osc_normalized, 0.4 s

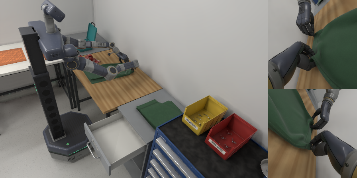R 712 -91 835, 41 12 -90, 11 98 18, 0, tips 15 49 120, 22 59 126, 5 49 122, -13 50 122, -28 52 109. L 697 56 825, 24 -8 -97, -42 89 -18, 22, tips 15 -28 124, 21 -65 125, 4 -65 125, -12 -66 122, -28 -68 110. Base. Camera -215 -1338 1857, 47 61 -63, 83 -56 8

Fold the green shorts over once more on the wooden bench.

[0.000, 0.000, 0.000, 0.000, 0.000, 0.000, 1.00, 0.000, 0.000, 0.000, 0.000, 0.000, 0.000, 0.000, 0.000, 0.000, 0.000, 0.000, 0.000, 0.000, 0.000, 0.000, 0.007, 0.011, 0.089, 0.011, 0.053, 0.151, 0.34, 0.000, 0.015, 0.003, 0.000, -0.014, 0.001, 0.000, -0.016, 0.000, 0.000, -0.016, 0.000, 0.000, -0.016, 0.000, 0.000, 0.000, 0.000]
